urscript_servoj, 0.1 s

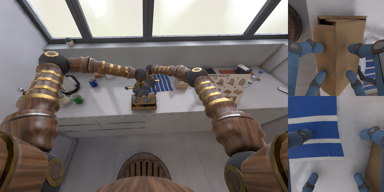R joints 12 80 -111 55 93 -67 -92, 822 -54 27, 0 0 -100, -73 68 0, 142, tips 0 -80 179, 80 0 179, 0 81 179, -80 0 179. L joints 27 92 -107 111 76 -72 -45, 622 21 165, 15 0 -99, 67 74 10, 80, tips 0 49 179, 50 0 179, 0 -50 179, -50 0 179. Torso joints 390. Base. Head 0 52. Camera 114 0 828, 62 0 -79, 0 -100 0
servoj([0.2088, 1.3896, -1.9328, 0.9657, 1.6241, -1.1650, -1.6116]) # right
rq_move(70) # right
set_thumb([0.000, -0.080, 0.179]) # right
set_index([0.080, 0.000, 0.179]) # right
set_middle([0.000, 0.081, 0.179]) # right
set_ring([-0.080, 0.000, 0.179]) # right
servoj([0.4712, 1.6064, -1.8758, 1.9447, 1.3292, -1.2644, -0.7857]) # left
rq_move(150) # left
set_thumb([0.000, 0.049, 0.179]) # left
set_index([0.050, 0.000, 0.179]) # left
set_middle([0.000, -0.050, 0.179]) # left
set_ring([-0.050, 0.000, 0.179]) # left
set_torso([0.390])
set_base([0.000, 0.000, 0.0000])
set_head([-0.0005, 0.9002])

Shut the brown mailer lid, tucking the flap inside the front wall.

servoj([0.1841, 1.3909, -1.9311, 0.9708, 1.6226, -1.1657, -1.5897]) # right
set_thumb([0.000, -0.081, 0.179]) # right
set_ring([-0.081, 0.000, 0.179]) # right
servoj([0.4655, 1.6056, -1.8931, 1.9708, 1.2769, -1.2634, -0.7482]) # left
rq_move(154) # left
set_thumb([0.000, 0.050, 0.179]) # left
set_index([0.049, 0.000, 0.178]) # left
set_middle([-0.001, -0.048, 0.178]) # left
set_base([0.000, 0.000, 0.0001])
